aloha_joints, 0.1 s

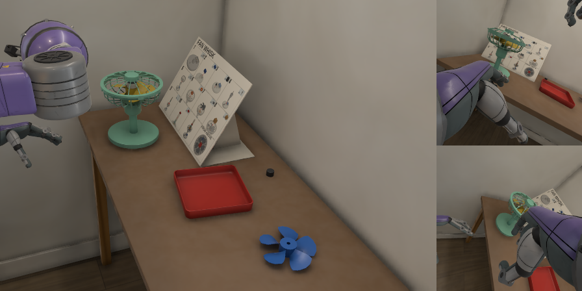R joints 118 28 -97 113 65 -57 49, 465 56 274, 0 0 -100, 70 71 0, 37, tips 15 11 113, 15 83 114, 6 43 75, -10 40 66. L joints -7 12 0 118 48 -18 23, 402 142 94, 50 -71 -50, -86 -48 -19, 96, tips 15 12 123, 21 -106 124, 4 -106 125, -13 -107 122. Torso joints 453. Base. Camera 168 -995 822, 50 68 -53, 83 -56 7
[-0.126, 0.216, 0.005, 2.067, 0.841, -0.309, 0.396, 1.00, 0.015, 0.012, 0.123, 0.021, -0.106, 0.124, 0.004, -0.106, 0.125, -0.013, -0.107, 0.122, 2.057, 0.482, -1.689, 1.966, 1.133, -0.995, 0.851, 0.39, 0.015, 0.011, 0.113, 0.015, 0.083, 0.114, 0.006, 0.043, 0.075, -0.010, 0.040, 0.066, 0.453, 0.000, 0.000, 0.000]

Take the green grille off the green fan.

[-0.120, 0.214, 0.007, 2.063, 0.839, -0.315, 0.397, 1.00, 0.015, 0.012, 0.123, 0.021, -0.106, 0.124, 0.004, -0.106, 0.125, -0.013, -0.107, 0.122, 2.055, 0.480, -1.689, 1.957, 1.136, -0.992, 0.846, 0.38, 0.014, 0.011, 0.113, 0.015, 0.083, 0.114, 0.006, 0.043, 0.075, -0.010, 0.041, 0.066, 0.453, 0.004, 0.000, 0.004]
